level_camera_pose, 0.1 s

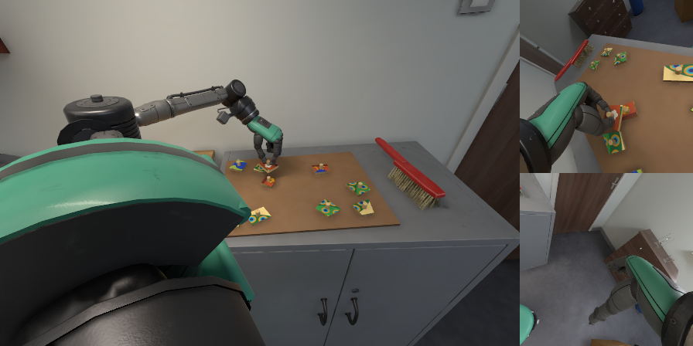R 397 153 -206, 0 100 -1, 87 1 50, 96, tips 15 -12 123, 21 106 124, 4 106 125, -13 107 122, -28 104 102. L 2 384 571, -1 100 0, -94 -1 34, 2, tips 15 -33 124, 16 -56 125, 7 -44 67, -10 -41 59, -21 -41 53. Base. Head 60 35. Camera 1358, -4 60 80, 100 7 0
R599538198500600499587501550096t500500500i500500500m500500500r500500500l500500500 L501596393499600500406499534002t500500500i500500500m500500500r500500500l500500500 B500500500 E500500

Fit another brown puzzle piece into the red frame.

L494596393499600500400499508000t501495499i501506498l501500500
